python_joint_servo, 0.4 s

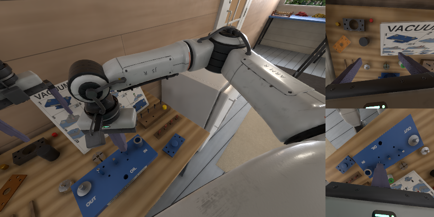R joints 97 13 -92 105 -84 87 -66, 368 9 931, 1 0 -100, 37 93 1, 0. L joints 107 36 -103 79 -76 89 -106, 539 222 978, 0 0 -100, 53 -85 0, 128. Torso joints 339. Base. Camera 143 -34 1309, 63 -29 -72, -42 -91 0
right.servo_j([1.691, 0.230, -1.609, 1.831, -1.466, 1.526, -1.161])
right.gripper.move(0.000)
left.servo_j([1.865, 0.629, -1.804, 1.387, -1.326, 1.557, -1.856])
left.gripper.move(0.128)
torso.move(0.339)
base.move(0.000, 0.000, 0.000)

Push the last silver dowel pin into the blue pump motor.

right.servo_j([1.689, 0.229, -1.611, 1.830, -1.462, 1.530, -1.161])
